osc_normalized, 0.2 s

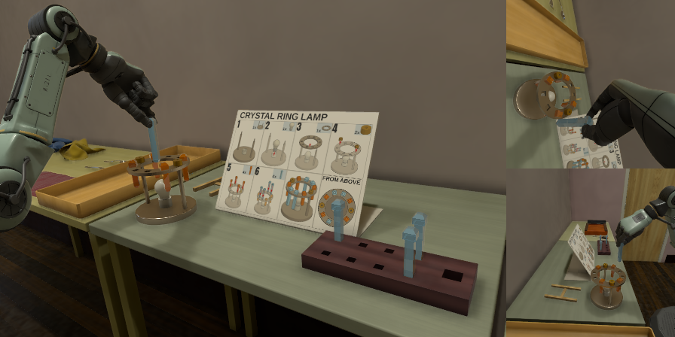R 620 308 274, 39 -36 -85, 68 73 0, 5, tips 20 40 148, 22 74 150, 8 54 76, -14 51 67. Base. Camera 297 -530 397, 56 77 -29, 79 -61 -9

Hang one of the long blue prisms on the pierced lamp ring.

[-0.058, 0.196, -0.023, -0.001, 0.003, -0.116, 0.99, 0.000, 0.000, 0.000, 0.000, 0.000, 0.000, 0.000, 0.000, 0.000, 0.000, 0.000, 0.000, 0.000, 0.000, 0.000]
